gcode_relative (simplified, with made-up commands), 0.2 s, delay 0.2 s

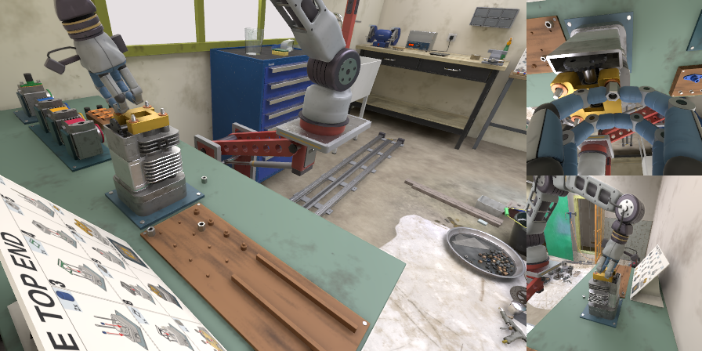R 112 -587 236, 2 30 -96, -100 6 0, 10, tips 18 -13 132, 18 13 130, -18 5 129, -18 -5 129. Camera 717 -840 445, -53 66 -53, 75 66 7

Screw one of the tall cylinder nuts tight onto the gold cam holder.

G91 G1 X0.3 Y0.4 Z0.6 A1.6 B-0.2 C0.0 S0.0
M100 (thumb) -0.3 -15.5 13.3
M100 (index) 0.0 20.4 17.7
M100 (middle) 0.0 18.0 17.0
M100 (ring) 0.0 -17.8 16.2
